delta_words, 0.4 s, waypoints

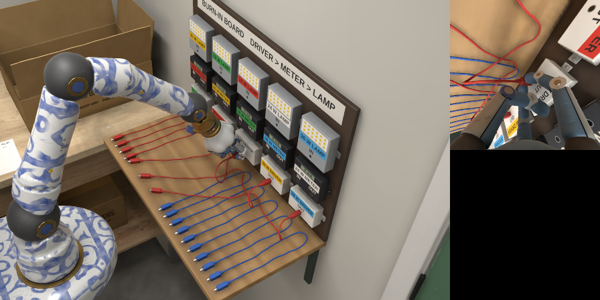R 45 984 1032, 44 86 26, 74 -51 44, 18, tips 0 28 100, 11 2 144, -12 3 143. Base. Camera 1053, 1 68 73, 100 -2 0

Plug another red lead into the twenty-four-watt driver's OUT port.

R right 10 down 2 away 7 tipnear 2 tipright 1 close 15t500500500i485500492m514497493 B500500500
